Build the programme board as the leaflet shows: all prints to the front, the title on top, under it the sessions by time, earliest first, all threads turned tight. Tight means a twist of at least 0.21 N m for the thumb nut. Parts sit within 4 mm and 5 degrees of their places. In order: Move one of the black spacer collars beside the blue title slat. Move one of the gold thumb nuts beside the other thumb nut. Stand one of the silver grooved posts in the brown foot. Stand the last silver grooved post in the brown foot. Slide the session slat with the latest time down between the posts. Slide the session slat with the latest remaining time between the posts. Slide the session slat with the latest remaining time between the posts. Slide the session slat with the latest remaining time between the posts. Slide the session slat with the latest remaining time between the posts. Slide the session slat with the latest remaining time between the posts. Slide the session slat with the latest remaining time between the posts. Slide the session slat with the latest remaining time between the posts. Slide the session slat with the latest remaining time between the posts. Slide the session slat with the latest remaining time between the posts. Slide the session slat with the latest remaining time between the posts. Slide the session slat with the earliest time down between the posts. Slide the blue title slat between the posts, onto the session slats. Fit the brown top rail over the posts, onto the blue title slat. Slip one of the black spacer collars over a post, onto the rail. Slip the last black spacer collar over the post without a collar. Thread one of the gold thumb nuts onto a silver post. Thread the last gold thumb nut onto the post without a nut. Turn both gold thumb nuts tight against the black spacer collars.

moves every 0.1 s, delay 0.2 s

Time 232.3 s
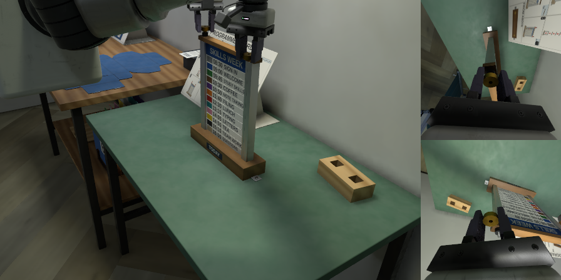C530 R521567461500600500412500547027e540505382 L494568523500600499598500521027e428531571

R512496515500493500500
R508503507e500500506
hold
hold
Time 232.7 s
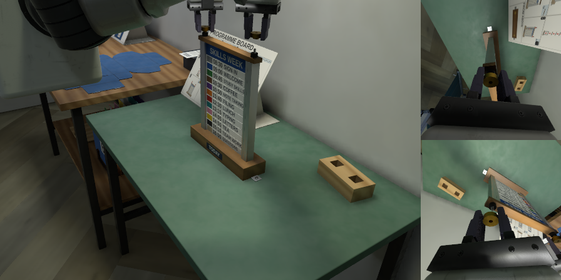C530 R526560471500600500405500531027e539502391 L494568523500600499598500521027e428531571

hold
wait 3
R499507501
R498512503
R498514503
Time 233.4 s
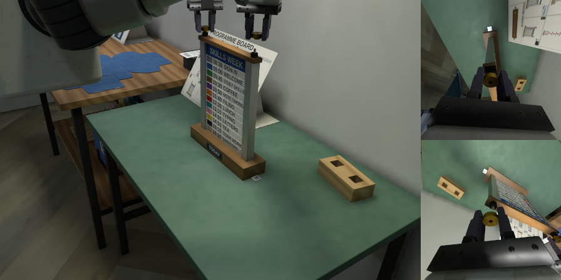C530 R526560471500600500405500531027e539502391 L494568523500600499598500521027e428531571

R499511502
R499509501
R499506500
R500503500
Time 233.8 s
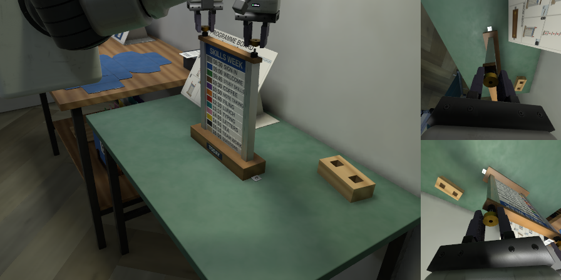C530 R525566472500600500405500531027e540505393 L494568523500600499598500521027e428531571

hold
hold
hold
R500503500
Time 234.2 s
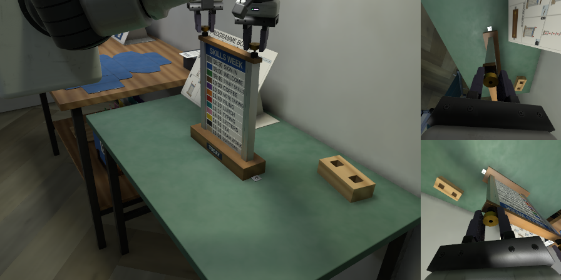C530 R525567472500600500405500531027e540505393 L494568523500600499598500521027e428531571

R500505500
hold
R499501500
hold
hold
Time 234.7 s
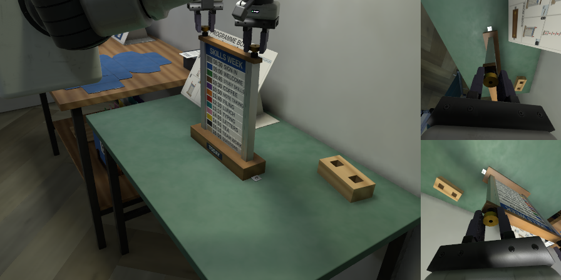C530 R525568472500600500405500531027e540506393 L494568523500600499598500521027e428531571

R500501499500524501500e499496500 L500501499500525500500
R500501499500548501500 L501501497500549500500
R500501498500558500500e498492499 L501501496500559500500
R500501498500559500500 L501501496500560500500
R501501498500560500500e498492499 L500501497500560500500
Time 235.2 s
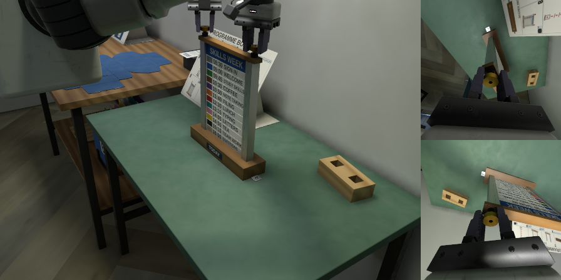C530 R525568472500600500427500569027e540504393 L494568522500600500597500477027e429531571

R501501498500560500500 L500501497500559500500
R500501498500560500500e497490501 L500501498500560500500e502497499
R500501499500560500500 L500501499500560500500
R500501499500560500500e496489504 L500501499500560500500
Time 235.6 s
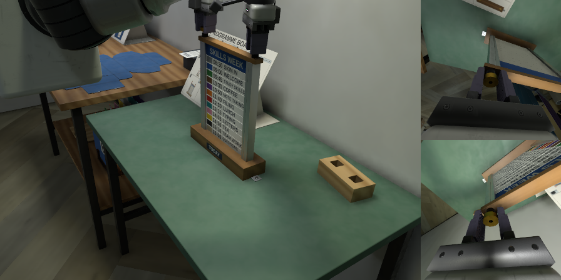C530 R526568471500600501495499600027e539502393 L494568521500600500554500416027e430532570

R500500500500560500500 L500501499500560500500
R500500500500560500500e496490504 L500500500500560500500
R500500500500560500500 L500500500500560500500
R500500500500559500500e495488504 L500500500500559500500
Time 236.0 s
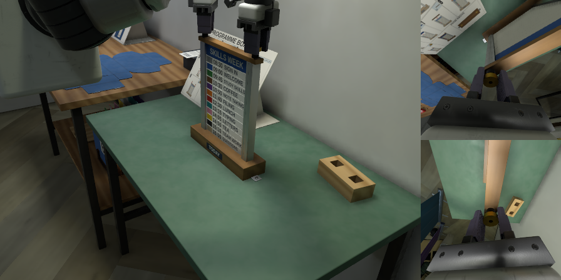C530 R526568471501600501580499560027e537496394 L494568521500600500460500408027e430531570

R500500500500560500500 L500500500500560500500
R500500500500560500500e495487505 L500500500500560500500e500497500
R500500499500560500500 L500500500500560500500
R500500500500560500500e493486506 L500500500500560500500
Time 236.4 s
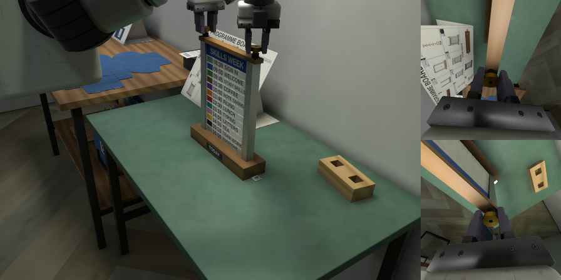C530 R526568471501600500597499477027e535491396 L494568521500600500404500472027e430531570

R500500500500559500500 L500500500500560500500
R500500500500559500500 L500500500500559500500
R500500499500560500500e498496502 L500500500500559500500e500498500
R500500500500560500500 L500500500500560500500
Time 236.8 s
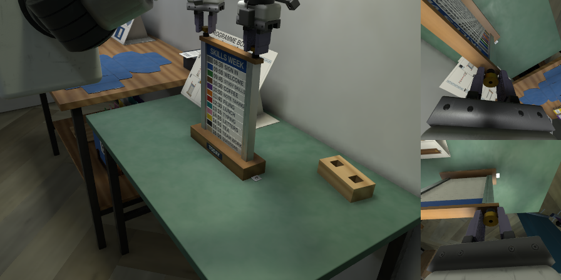C530 R526568471500600500555500416027e533487397 L494568521500600500411500546027e430531570

R500500500500559500500e501502499 L500500500500560500500
R500500500500559500500 L500500500500560500500
R500500499500557500500 L500500499500556500500
R500500500500536500500 L500500499500536500500
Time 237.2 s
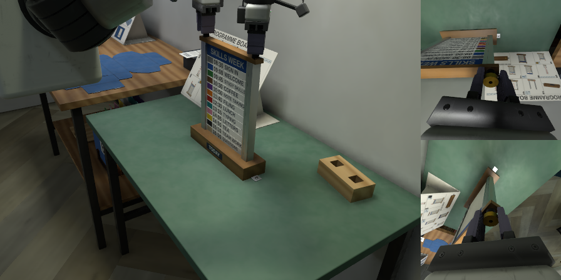C530 R525568471500600500472500404027e533486398 L494568521500600500477500597027e430531570

R500500500500514500500
hold
hold
R500500500500500500510 L501500500500501500510
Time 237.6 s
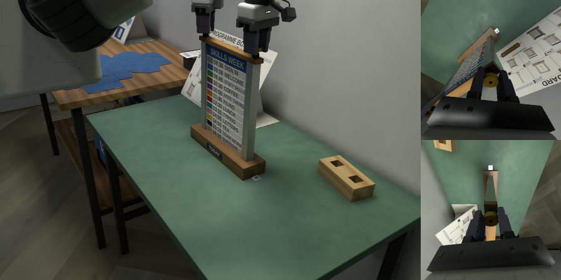C530 R526568471500600500426500433027e532484398 L494568521500600500530500595027e430532570

hold
hold
hold
hold
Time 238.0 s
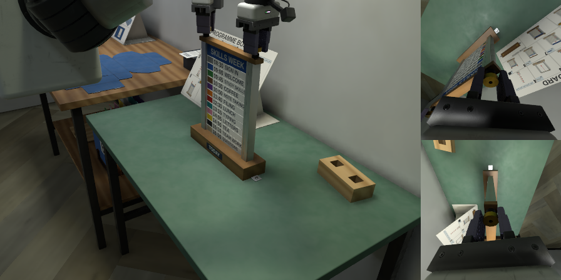C530 R526568471500600500426500433027e532484399 L494568521500600500531500595027e430532570

hold
R500500500500496500500 L499500500500496500500
R500500500500476500500 L500500500500475500500e500497500
R500500499500454500500 L500500500500454500500
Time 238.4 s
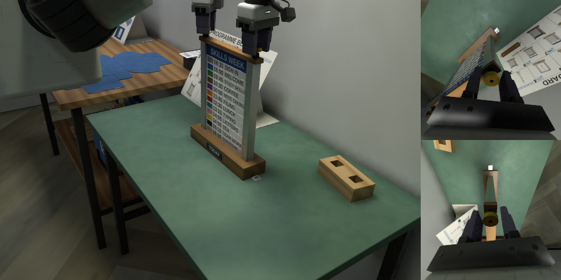C530 R526568471500600500426500432037e532484398 L494568521500600500531500595037e430532570

R500500499500442500500e507513495 L500500500500443500500
R500501500500440500500 L500501500500440500500
R500500500500440500500 L500500501500440500500e500498500
R501500500500441500500 L500500501500440500500
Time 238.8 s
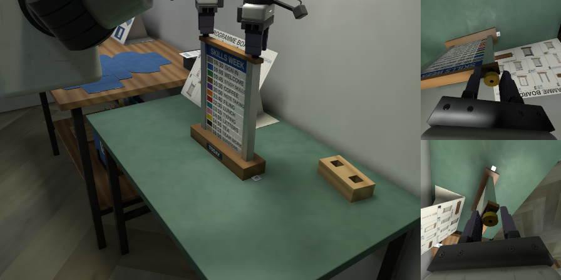C530 R526568470500600500472500404037e534488397 L494568521500600500477500597037e430531570

R500500500500440500500e504510497 L500500500500440500500
R500501500500440500500 L500500500500440500500
R500500500500440499500 L500500500500441500500
R500500500500440500500e504510497 L500500500500440500500e501498500
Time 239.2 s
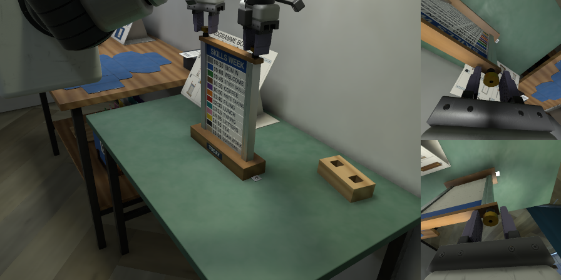C530 R526568471500600500565500424037e537495394 L494568521500600500406500534037e430531570

R500500500500440500500 L500500500500440500500
R500500500500441500500e503509497 L500500500500440500500
R500501500500440500500 L500500500500440500500
R500500501500440500500e502507499 L500500500500440500500
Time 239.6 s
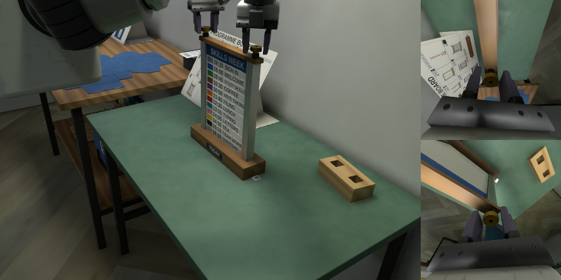C530 R526568471500600500599500490037e538498393 L494568521500600500408500460037e430531570

R500500500500440500500 L500500500500440500500
R500499500500440500500 L500500500500440500500e500499500
R500500500500440500500 L500500500500440500500
R500500500500440500500e502508499 L500500500500440500500
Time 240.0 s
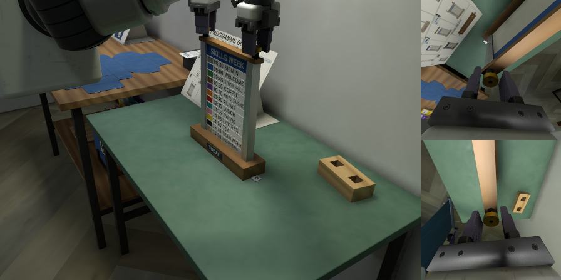C530 R526568471500600500572500570037e539502392 L494568521500600500472500404037e430532570

R500501500500440500500 L500500500500440500500e499499501
R500500500500441500500 L500499499500441500500
R500500500500441500500e501504500 L500500500500441500500
R500500500500440500500 L500501500499440500500
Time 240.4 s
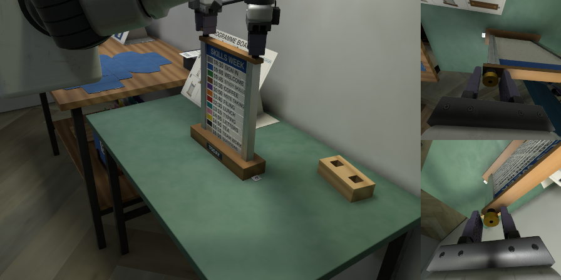C530 R526568471500600500492500600037e540505392 L494568521500600500556500417037e430531570

R500500500500440500500 L500500500499440500500
R500501500500444500500e501506500 L500500500500444500500
R500500500500465500500 L500500500500465500500
R500500500500487500500 L500500500500487500500
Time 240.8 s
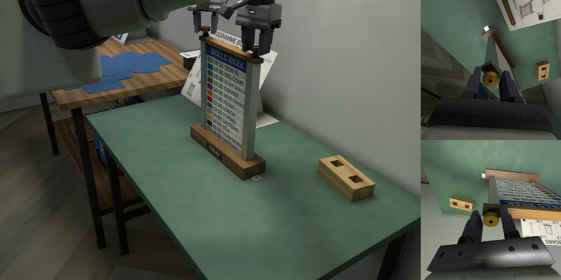C530 R526568471500600500419500558037e541508391 L494568521500600499599500490037e430532570

hold
hold
R500500500500500500481 L500500500500500500481
hold
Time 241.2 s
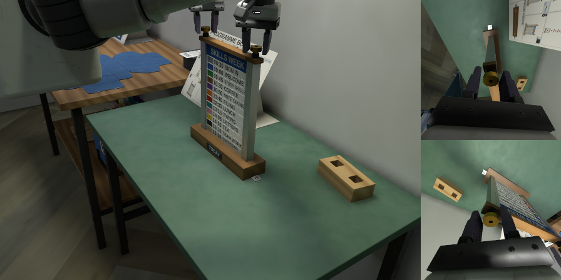C530 R526568471500600500405500530037e541509392 L494568521500600500598500521037e430532570

hold
hold
hold
hold
R500500500500504500500 L500500500500504500500
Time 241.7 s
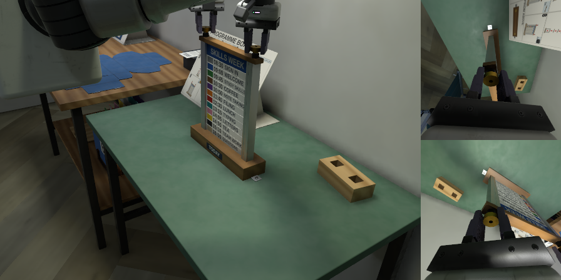C530 R526568471500600500405500530027e541509392 L494568521500600499598500521027e430532570

R500500500500524500500 L500500500500524500500e500497500
R500500500500546500500 L500500500500546500500
R500500500500558500500 L500500500500558499500
R500500500500560500500e498493500 L500500500500560499500
